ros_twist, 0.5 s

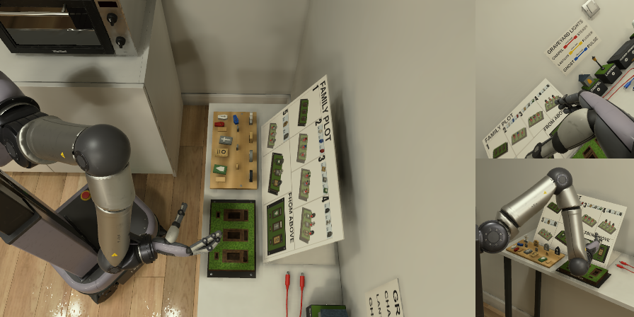R 201 -529 221, 100 7 7, 7 -99 -7, 81, tips 13 -10 103, 18 89 104, 3 90 105, -11 90 102. Base. Camera 65 -764 1065, 32 30 -90, 68 -74 0

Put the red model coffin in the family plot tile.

twist: {linear: {x: 0.000, y: 0.000, z: 0.000}, angular: {x: 0.00, y: 0.00, z: 0.00}}
gripper: {position: 0.060}
thumb: {thumb_x: 0.000, thumb_y: 0.000, thumb_z: 0.000}
index: {index_x: -0.009, index_y: 0.000, index_z: 0.000}
middle: {middle_x: 0.004, middle_y: -0.106, middle_z: -0.076}
ring: {ring_x: 0.004, ring_y: -0.112, ring_z: -0.075}
cmd_vel: {linear: {x: 0.000, y: 0.000}, angular: {z: 0.000}}
